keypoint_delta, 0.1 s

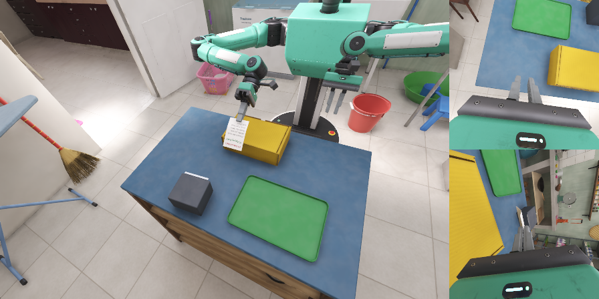R -8 520 572, -37 49 -79, -22 -87 -44, 0. L 320 516 571, -25 85 -47, -88 0 47, 16. Base. Camera 1508, -10 77 64, 99 12 0

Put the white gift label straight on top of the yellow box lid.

R540506531498504503496496499 L500500500 B500500500
